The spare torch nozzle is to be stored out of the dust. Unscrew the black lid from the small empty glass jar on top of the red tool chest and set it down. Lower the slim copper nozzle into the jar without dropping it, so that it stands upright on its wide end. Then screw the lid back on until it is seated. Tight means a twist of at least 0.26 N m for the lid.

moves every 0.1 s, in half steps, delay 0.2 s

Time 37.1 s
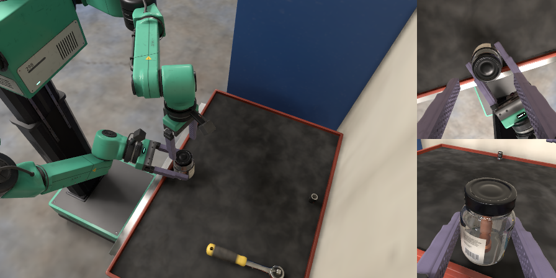C556 R496697355594532488487501401059e396641316 L493672355500600500439500421070e464617425

R491480441499496498500
R489490426500496500500
R489496415500496500500
R489496411499496498500e459480486
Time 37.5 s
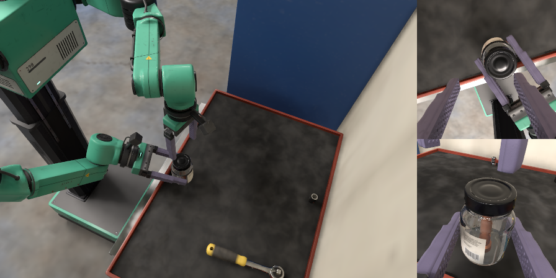C556 R495693345594531490489500401059e387636312 L493672355500600500439500421070e464617425

R489496411499494498500
R489496415
R487500422498496501500
R490502434
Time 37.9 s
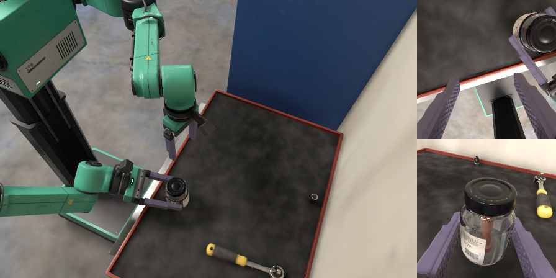C556 R492692325595530493493500400059e378633309 L493672355500600500439500421070e464617425

R493512455501498502500
R497520477
R498522495
R499516503
